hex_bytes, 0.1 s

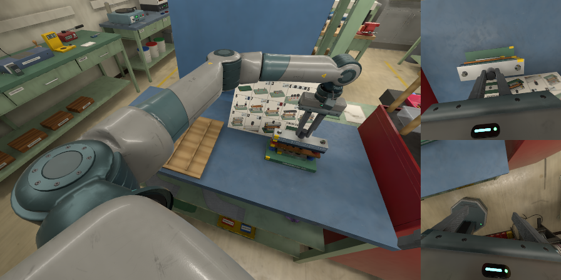R 466 405 17, 0 100 0, 74 0 -67, 128. L 376 473 457, 0 100 0, -95 0 32, 26. Base. Head 42 48. Camera 637, 0 75 66, 100 0 0

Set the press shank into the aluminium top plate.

8008008008008008000008008008007FF7FFA71FF7800800800800800
